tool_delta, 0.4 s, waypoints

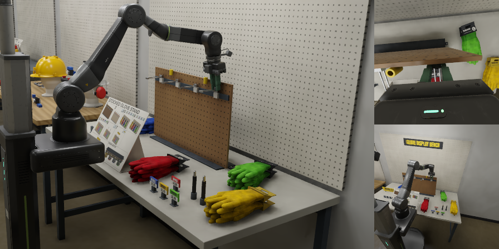R 147 334 1982, 14 99 9, 58 -1 -81, 23. Base. Camera 718, 1 25 97, 100 -4 0

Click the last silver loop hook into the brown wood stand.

R498500510501501500477 B500500500
